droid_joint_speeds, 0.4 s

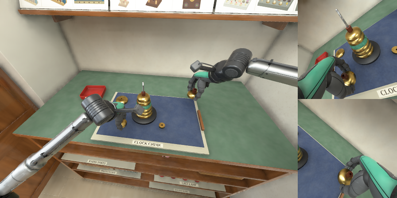R joints 100 67 -93 114 64 -61 56, 555 -228 148, -1 9 -100, 100 -1 -1, 44, tips 15 18 124, 24 77 125, 6 78 125, -10 43 56, -22 42 51. L joints 36 33 -42 127 18 -97 52, 470 95 70, 0 0 -100, -100 0 0, 39, tips 15 -19 124, 24 -73 125, 7 -73 125, -10 -43 56, -22 -42 50. Torso joints 245. Base. Camera 163 -5 484, 73 -4 -68, -5 -100 1

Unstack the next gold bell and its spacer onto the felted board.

[0.00, 0.01, 0.00, 0.01, 0.00, 0.01, 0.00, 0.69, 0.000, 0.000, 0.000, 0.000, 0.000, 0.000, 0.000, 0.000, 0.000, 0.000, 0.000, 0.000, 0.000, 0.000, 0.000, -0.02, 0.01, -0.01, -0.02, -0.02, 0.04, 0.00, 0.75, 0.000, 0.000, 0.000, 0.000, -0.002, 0.002, 0.000, 0.000, 0.000, 0.000, 0.000, 0.000, 0.000, 0.000, 0.000, 0.000, 0.000, 0.000, 0.000]
